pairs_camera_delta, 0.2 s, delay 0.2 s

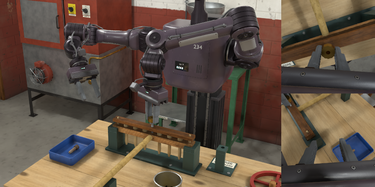R -188 8 1432, 37 89 -28, -85 21 -48, 48. L 42 89 1361, 0 92 39, -63 -30 72, 27. Base. Camera 1631, 0 -92 -38

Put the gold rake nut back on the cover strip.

R: position x=+0 y=+0 z=+0 | L: position x=+1 y=+8 z=+3 grip=-27
